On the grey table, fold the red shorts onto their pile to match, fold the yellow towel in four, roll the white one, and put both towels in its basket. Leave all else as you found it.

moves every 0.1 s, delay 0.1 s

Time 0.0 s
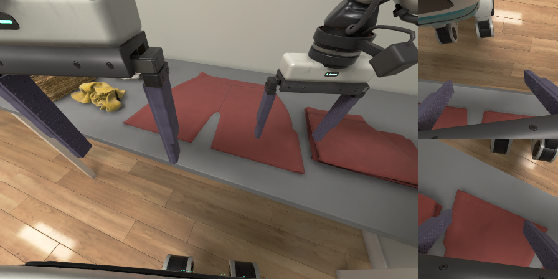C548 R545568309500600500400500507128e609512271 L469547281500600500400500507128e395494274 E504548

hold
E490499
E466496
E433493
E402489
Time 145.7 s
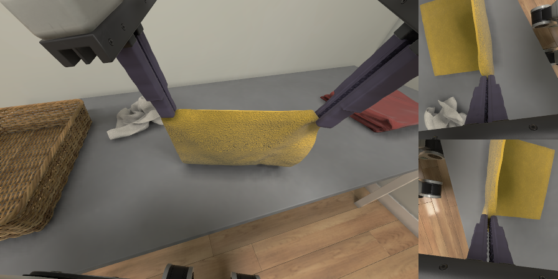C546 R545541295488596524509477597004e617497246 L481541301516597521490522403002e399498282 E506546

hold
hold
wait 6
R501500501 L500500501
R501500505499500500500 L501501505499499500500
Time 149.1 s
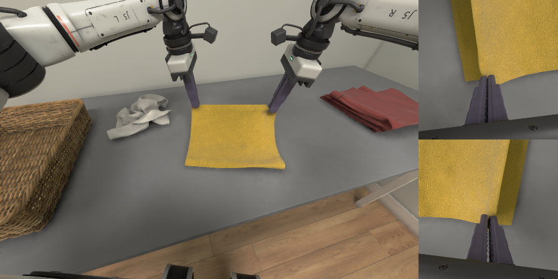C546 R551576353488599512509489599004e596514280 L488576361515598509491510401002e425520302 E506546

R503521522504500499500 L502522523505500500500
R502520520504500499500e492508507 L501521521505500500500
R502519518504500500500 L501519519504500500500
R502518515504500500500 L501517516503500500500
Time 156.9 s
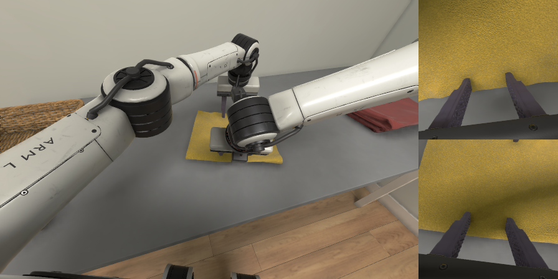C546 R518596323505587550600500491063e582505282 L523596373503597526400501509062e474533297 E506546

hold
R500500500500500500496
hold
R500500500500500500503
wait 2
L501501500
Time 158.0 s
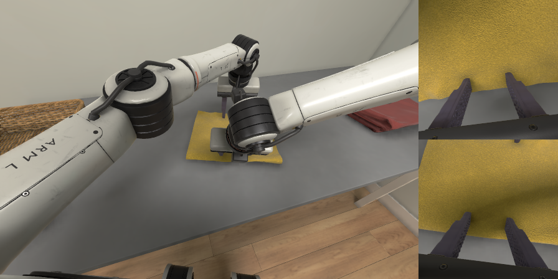C546 R518596324505587550600500491062e582506283 L523597373503597526400501509062e474534297 E506546

R500502501 L500503500
hold
R500502501 L500503501
hold
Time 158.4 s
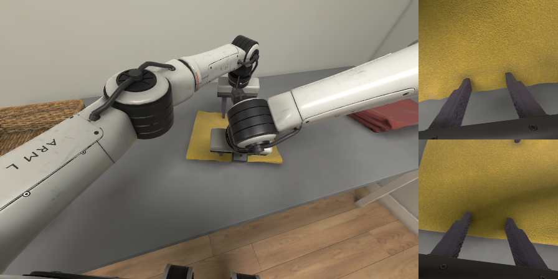C545 R518596324505587550600500491062e582506283 L523597373503597526400501509062e474534297 E506546

hold
R500502501500500500490 L500503501500500500490
R501502501500500500490 L500503501500500500490
R501502501500501500490 L500503501500500500490
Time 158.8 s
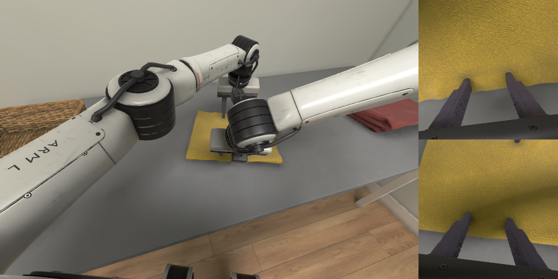C545 R518596324505586550600499491062e582506283 L523597373503597526400501509060e475534297 E506546

L500503500500500500503
R500503501
R500503501500500500504 L500504501
R501503500499500500497 L500504501500500500496
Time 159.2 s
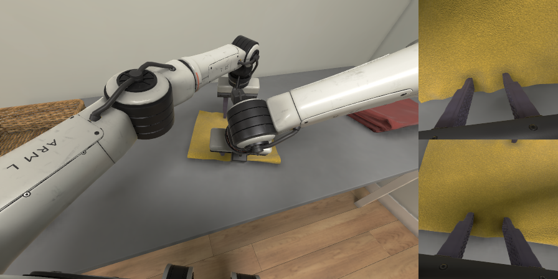C545 R518597324505586550600500490052e582506283 L523597373503596526400500509052e474534297 E506546

hold
R500504501
R501504501500500500500 L500503500499500500492
L500504501
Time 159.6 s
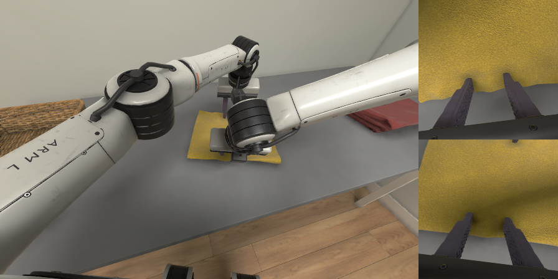C545 R518597325505586550600500490056e582506283 L523597373503596526400500509049e474534297 E506546

hold
hold
hold
R500504501499500500491 L501504500500500500494
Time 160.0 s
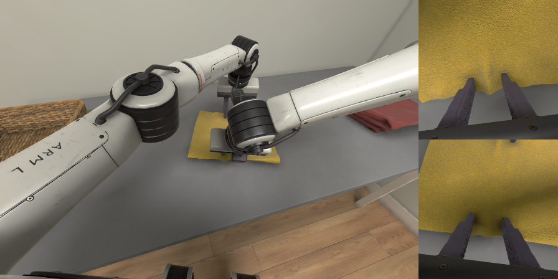C545 R518597325505586550600500490049e582506283 L523597373503597526400501509047e476534296 E506546

hold
R501504500499500500495 L500504500500500500494
hold
R501504500500500500493 L500504500500500500493
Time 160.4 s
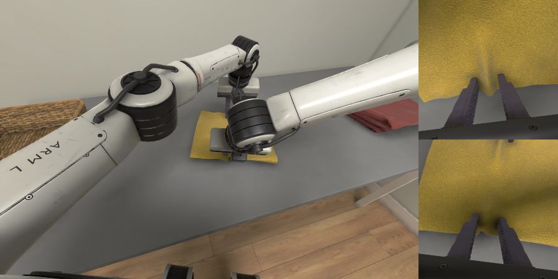C545 R518597325505586550600500491036e582506283 L523597373503596526400500509036e475534297 E506546

L500505500
R500505500499500500494 L500505501499500500494
hold
R501504500499500500493 L500504500500500500493
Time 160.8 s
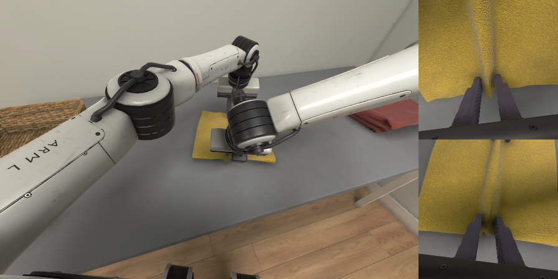C545 R518597325505586551600500490023e582507283 L523597374503596526400500509023e476534296 E506546

hold
R500505500499500500493 L500505500499500500494
hold
R501505500499500500494 L501505500500500500494
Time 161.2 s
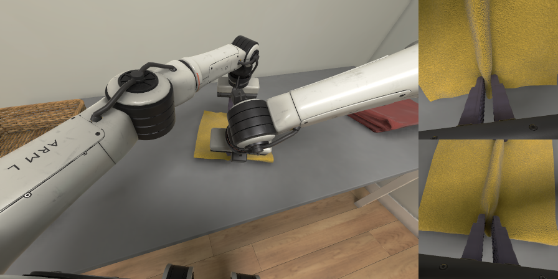C545 R518597325505586550600500490013e582507283 L523597373503596526400500509012e476534297 E506546

L501505500500500500494
R501504500499500500495 L500505500499500500495
R501504500499499500495 L500505500499500500495
R500505500499499500495
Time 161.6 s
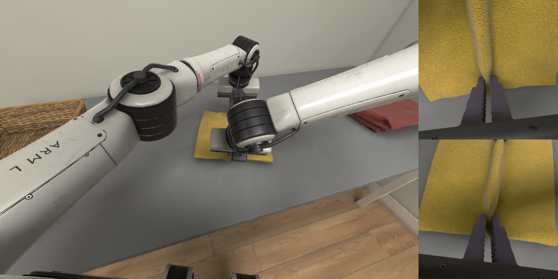C545 R518597325505586550600500490010e582507283 L523597373502596526400500509009e476534296 E506546

L500504500
hold
hold
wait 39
R498500497 L498499499
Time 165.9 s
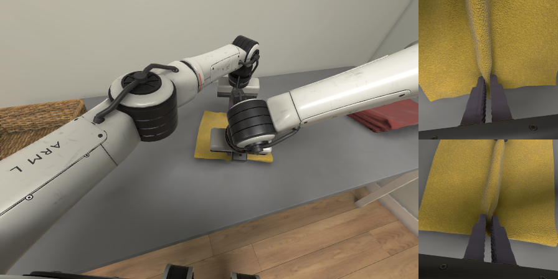C545 R518597325505586550600500491010e582507283 L523597373502596526400500509009e476534296 E506546

R496494495 L494493496
R493486493500498500500 L489486495500498500500
R492479492500496500500 L487479493500496499500
R495474492500494500500 L485474492500495499500
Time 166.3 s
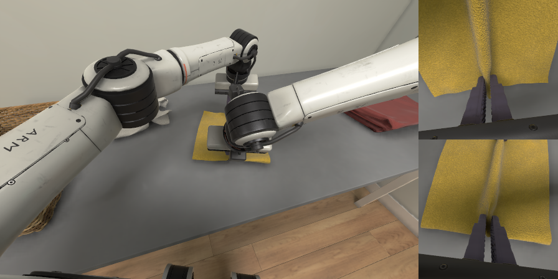C546 R516592322504586550600499493010e582505282 L520593371502596526400500507009e468531300 E506546

R497472494500493501500 L482471492499493500500
R498471496500491501500 L480470494499490500500
R499471497499488500500 L479471496500488500500
R499471498500486500500e518491484 L477472497500487500500
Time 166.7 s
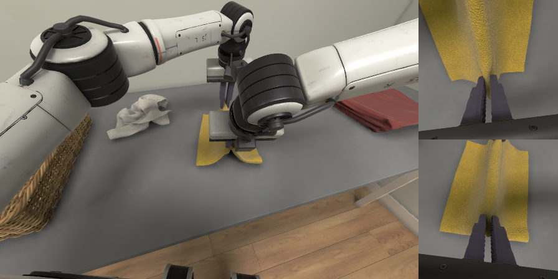C546 R514580320498586550600500505009e586500277 L512580368499596526400501495009e457522302 E506546

R499473498500485500500 L476473496499485500500
R499477499500484500500 L475477494499483500500
R499482501500483500500 L475482492500482500500
R499486502500482500500 L475485491500482501500
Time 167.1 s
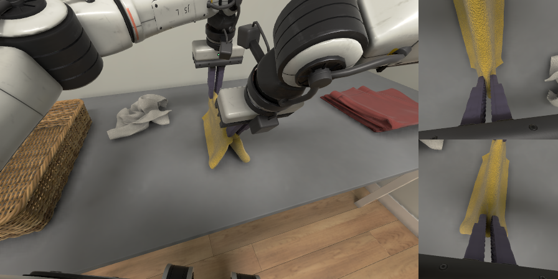C546 R514567319485587548595499531009e597498270 L500568366493596525405501469009e447514301 E506546

R501488503500482500500 L476487490499482501500
R502489505500482501500 L477489490499482500500
R503491506500482501500 L477491490500482500500
R503492507500482500500 L478492490500482500500
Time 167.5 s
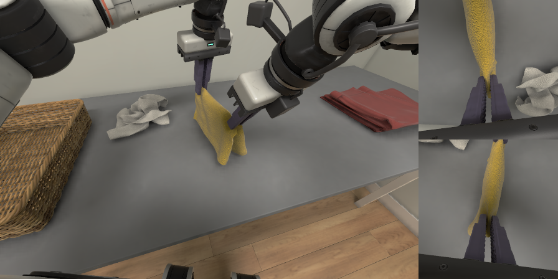C546 R515563321474586543585500552009e603502268 L491563362487597523415501448009e442511301 E506546

R503493507500482500500 L479493490499482500500
R502494507500482500500 L479494490499482500500
R502495507500482500500 L480495489500482501500
R502496507500482500500 L481496489500482501500
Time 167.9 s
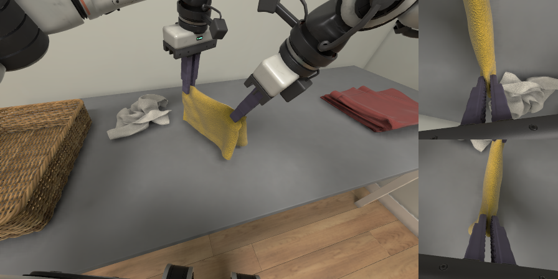C546 R516560324463586534568500573009e607508268 L481560357482597518432501427008e436508300 E506546

R502497507501482500500 L482497489500482500500
R501499508502482499500e499506504 L483498488501482499500
R501499508503482498500e497505505 L485498487503483499500
R500498509504483498500 L487498486504483499500e484489492
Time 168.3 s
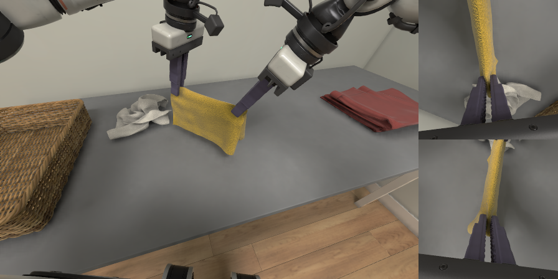C546 R516559328456586525546498589008e608512270 L474559352478596515453503412008e430507298 E506546

R500499510505484498500 L489499485505483499500e484486490
R500499510506485498500 L491499486505484498500e485489491
R499499510506486498500 L492499487505486498500
R499500508505488498500 L494499489505488498500
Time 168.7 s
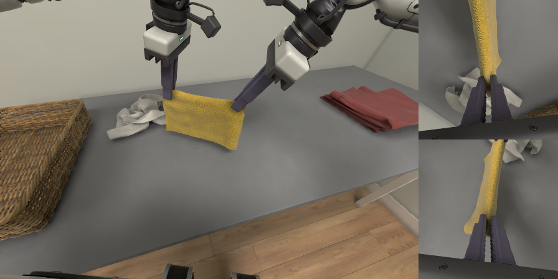C546 R516558332453586521524490596008e606515272 L469558345477596517476511404008e422502295 E506546

R499499507505490498500 L495500490504489499500
R500499506504492499500 L497500492503492499500
R500500504502494499500 L498499495502494499500
R500500502 L499499497
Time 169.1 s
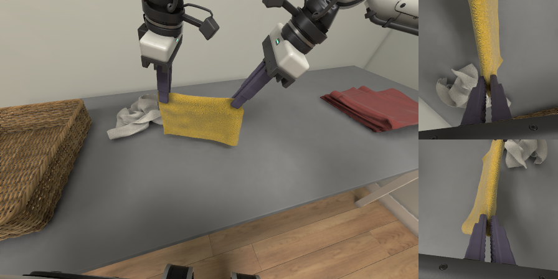C546 R516558335452585520511483598008e605516275 L468558341477595519489517402008e418500293 E506546

R500500501501499500500 L499500499
hold
hold
hold
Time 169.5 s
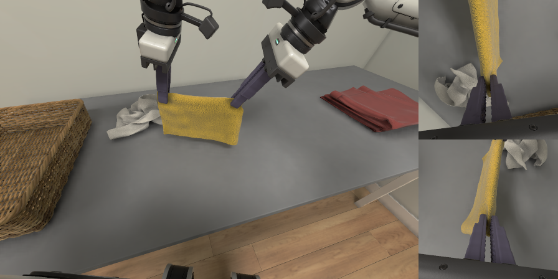C546 R516558336451585520509482598008e604517275 L467558341476595519490517402008e417500292 E506546

hold
hold
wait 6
B500500502
B500500511
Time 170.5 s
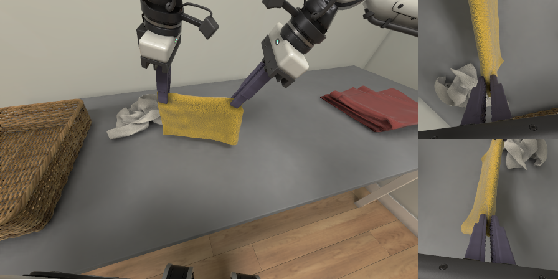C546 R516558336451585520509483598008e604517275 L467558341476595519490517402008e418500292 E506546

B500500527
R499500499 L498500500501499500500 B500500543
B500500555
R499500500 B500500563
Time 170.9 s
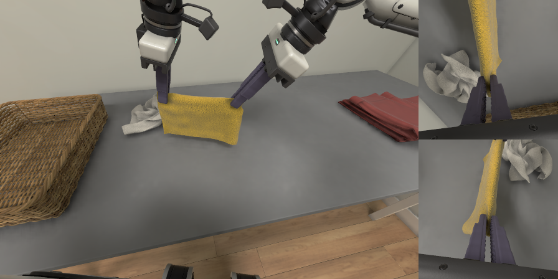C546 R515558336451585520509483598008e606517272 L467558341476595520490518402008e419500294 E506546

L499500500 B500500567
B500500565
B500500559
L500500499 B500500548
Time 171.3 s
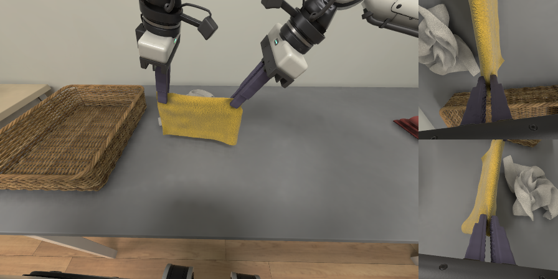C546 R515558336451585520509483598008e606517273 L467558341477595520490518402008e419500294 E506546

B500500535
L501500500 B500500519
R502499499
L501500500
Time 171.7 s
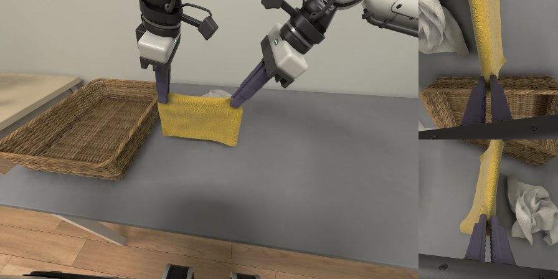C546 R515558336452585520509483598008e604517275 L467558341477595520490518402008e417500292 E506546

hold
hold
hold
L500500500500500500500
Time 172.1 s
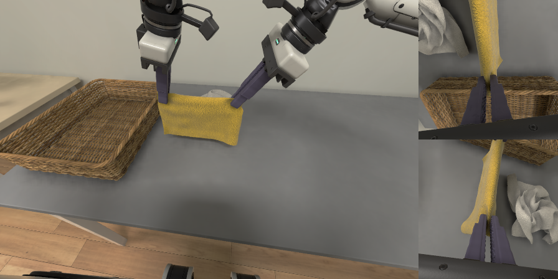C546 R516558335451585520509482598008e605517275 L467558341476595520490518402008e417500292 E506546

hold
hold
hold
hold
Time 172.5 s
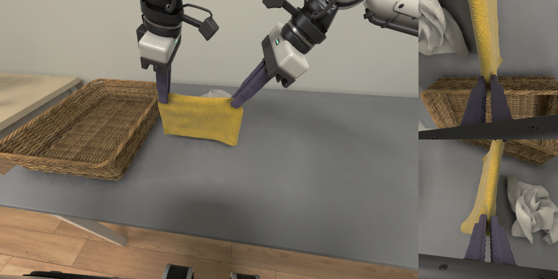C546 R516558335451585520509483598008e605517275 L467558341476595520490518402008e417500292 E506546

hold
hold
hold
hold
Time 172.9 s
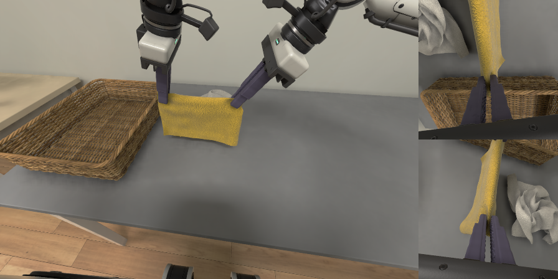C546 R516558335451585520509483598008e604517275 L467558341476595520490518402008e417500292 E506546

hold
R500500504501500500500 L499500505
R499500510502500500500 L499500511501500500500
R499502515503501500500 L499501517503500500500
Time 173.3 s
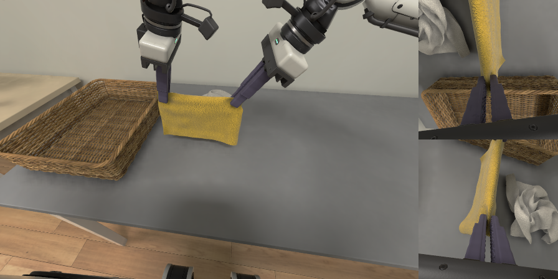C546 R515558337451585521510481598008e604517275 L467558343477595520490518402008e417500292 E506546

R500503518504501499500 L500502522504500500500
R502506521505501499500 L502505525505501500500
R504509523506501499500 L504510526507501499500
R505515517506501499500 L504516519507501499500
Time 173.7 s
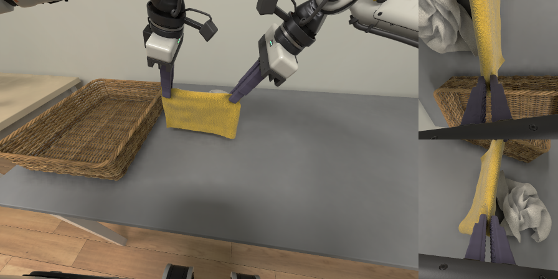C546 R516560345452584527512476596008e602518277 L468560352477594526488524404008e420502294 E506546

R504519507506501499500 L504519509506501499500
R502519492505501499500 L502519494505500499500
R500516481503500500500 L499516481
R498515476503500500500 L497515476503500499500
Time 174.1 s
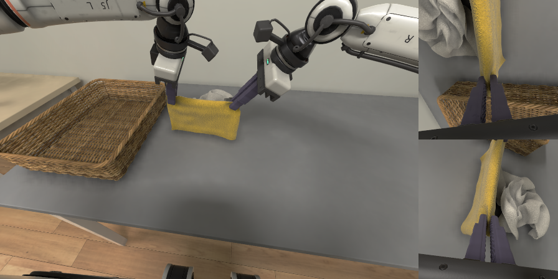C546 R517568346454582534512469594008e605521276 L469568353478592533488531406008e418505295 E506546

R498516476503500499500 L497515477504500499500
R497516477504500499500e509498491 L497516477504499500500
R497516477504500499500e509499491 L496516477504499500500
R497515477504499499500 L496516478504500499500e489499495
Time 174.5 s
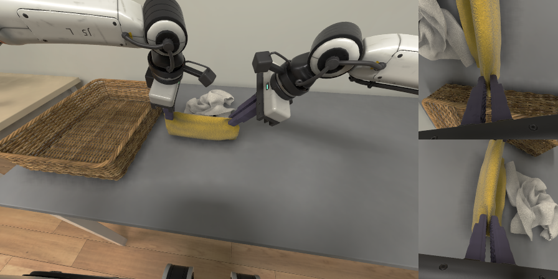C546 R515575335455580538513463592008e610522272 L468575343479590538488536408008e412506293 E506546

R497516477504499499500 L497515478504500499500
R497516477504500499500 L497516477504500500500
R498517478503500500500 L496517477503500500500
R497516478503500500500 L496517477503500499500
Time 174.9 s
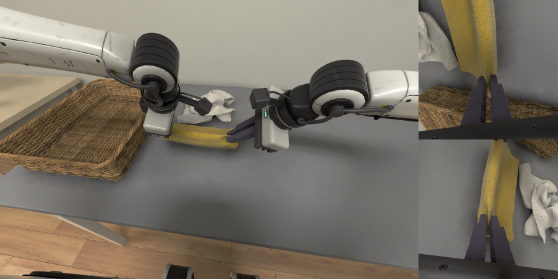C546 R514582325455578543512458590007e614524269 L466583333480588544488542410008e408507292 E506546

R497516477503500499500 L497516478503500499500
R497515478503500499500 L497514479503499500500
R498513480503500499500 L497512480503499500500
R498510482503500499500 L497510482503500500500
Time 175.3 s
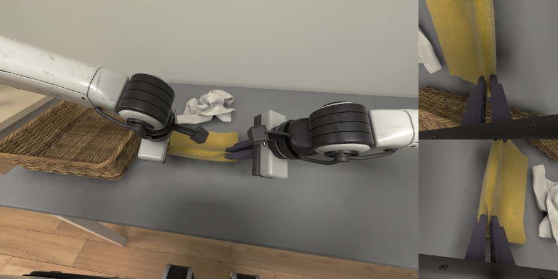C546 R513589315456577547512454588007e615527268 L465589323481586547489546412008e406509292 E506546

R498508484503500499500 L497508484503500500500
R498506488 L498506488503500500500
R499504491501499500500e499501500 L499503492
R500502495501499500500e499497499 L499502496
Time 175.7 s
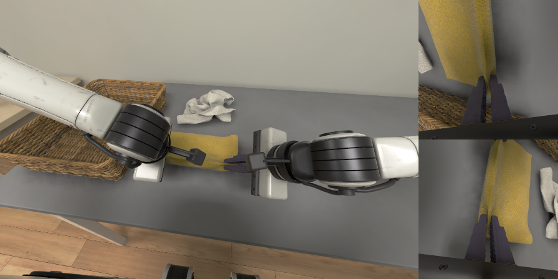C546 R512592309456575549511450586007e615530268 L464593316481584551489550414008e407510293 E506546

Re499499501
R500500500
hold
L500499500
R501498499 L500498499
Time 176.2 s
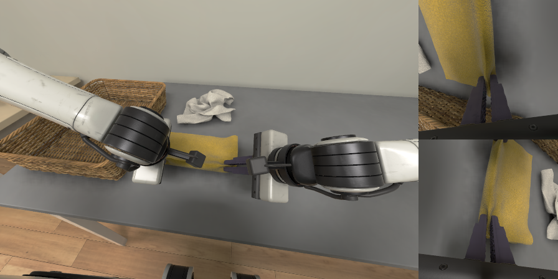C546 R512592308456575549511450586007e615529268 L464592316481584551489549414008e407510293 E506546

R501497497499501500500 L500496498500500500500
R501496495497501500500 L499496496499500500500e499494497
R500496493497500500500 L499496494498499500500
R500498492497500500500 L499498491497499501500
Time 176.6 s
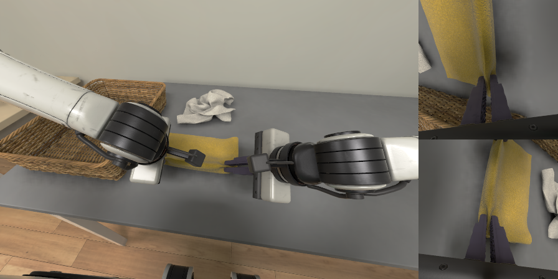C546 R512591307456576548512452587007e615528268 L464591315481585549489548413008e407508292 E506546

R501500490497500500500 L499500490497500501500
R501501491497500500500 L499501491498500500500
R500501493 L499501493498500500500
R500502494498501500500 L499501495
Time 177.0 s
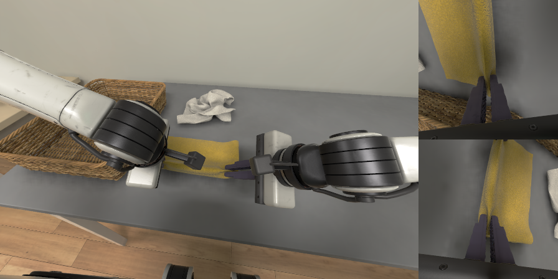C546 R512591303456578544512456589007e616528267 L464591311481587546489545411008e407508292 E506546

R500502495 L500501496499499501500
hold
hold
hold
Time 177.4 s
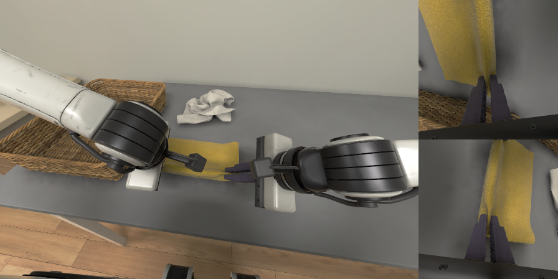C546 R512591301456578544513457589007e616528267 L464591309480587545489543411008e407508292 E506546

R500495501 L499496501
R501490503501499500500 L499490503501500500500
R501484505503499499500 L500484505502500499500
R501480508503500499500 L500481508503500499500
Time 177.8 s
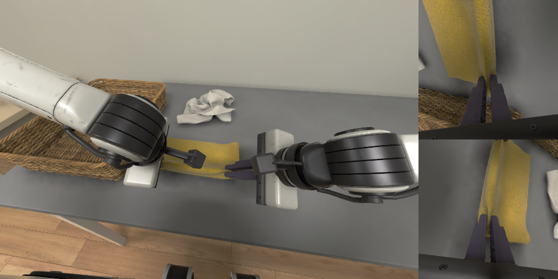C546 R512588302456578544512456589007e616527267 L464588310481587546489544411008e407507291 E506546

R501477512505500499500 L500477512505500500500
R502475515507500499500 L501475515507500500500
R503475518509500499500 L502475518510500499500
R503476521510500498500e499489498 L502477521511500498500e498490493
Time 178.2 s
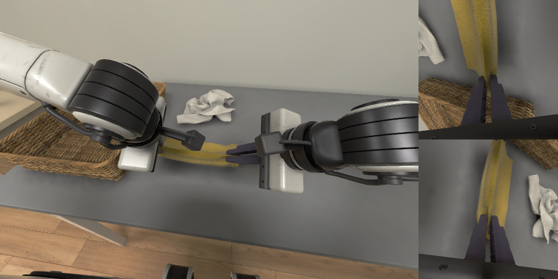C546 R512578308457574551511448585007e616522266 L464578316482583552489551415008e404503288 E506546

R503477523512500498500e498490498 L502478523512500498500
R503479524513500498500 L502479525514500498500
R504482526514501498500 L503481527515500498500
R505485528515501498500 L504484528516500498500
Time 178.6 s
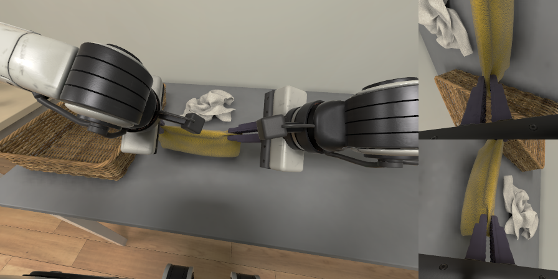C546 R514568319459565564509433574007e616519265 L465569326485573567491566426008e403500286 E506546

R505491530515500498500 L504490530516500498500
R505495531515500498500 L504495531515500498500
R505498531514500498500e497510505 L503498532514500498500
R504499530513500498500 L503499531514500498500
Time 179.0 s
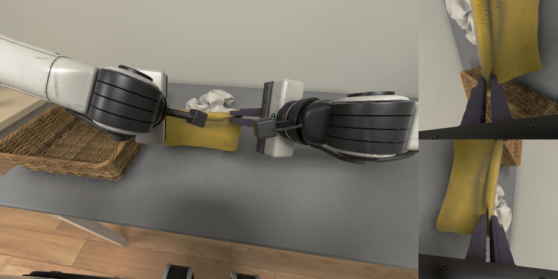C546 R516565334461549578507417555006e616524267 L467565341487555582493582444008e405503289 E506546

R504500530513500498500 L504500530514500498500
R504503528512500498500 L504502528512500498500
R502510515508501499500 L502510516508500499500e508509507
R500516501 L500517502
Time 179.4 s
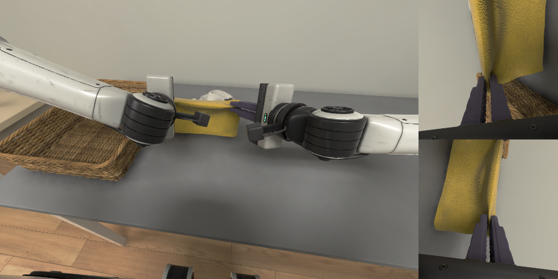C546 R517565344462538584504409542006e615529268 L469566352487542590495590457008e408506292 E506546

R500515495502500500500 L500515495502500500500
R498512494e500522501 L499511494
R497510493500500500490e501546498 L499510494
R495507493500499500500e499566493 L499509495
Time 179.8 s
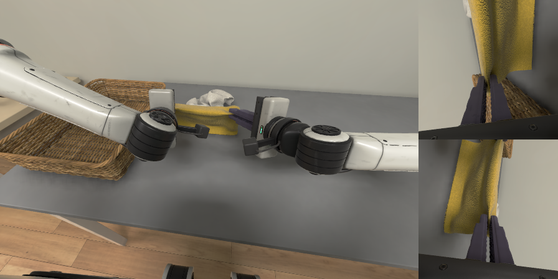C546 R516571342462536585504409540006e615537269 L468571350488540591495591459008e410509294 E506546

R498506495e494573487 L500506495
R504505498501501500500e492560485 L500504496501500500500
R505503500e494530491
Re499508497
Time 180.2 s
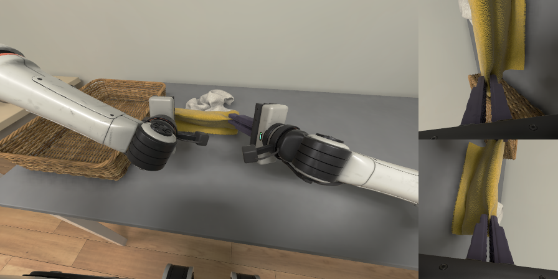C546 R516574340462537585504409541005e613564265 L468574348488540591495591459008e411511295 E506546

L499500500
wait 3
R501500500
R501498500 L500498501
R500494501 L500494501500500500500
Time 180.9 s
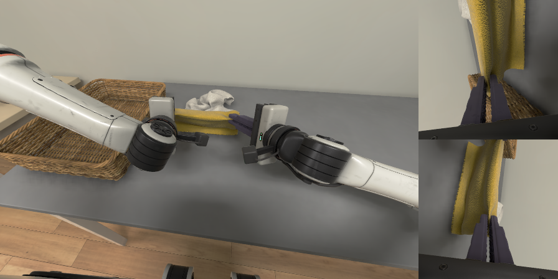C546 R517574341462536585504409541005e613566264 L468574348488540591495591459008e411511295 E506546

R500489502499500500500 L500490502
R501486503498500500500 L500486503499500500500
R501483503498500500500 L500482504498500500500
R501481503498500500500 L501481504498500500500
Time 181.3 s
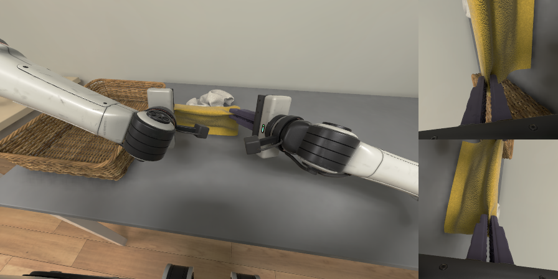C546 R517569342462538584504410543005e613563266 L468569349488542590495590457008e410508294 E506546

R501482504498501500500 L501482504
R501484504 L500484504499500501500
R501487502499500500500 L500486503
R501491501 L500490502499499500500
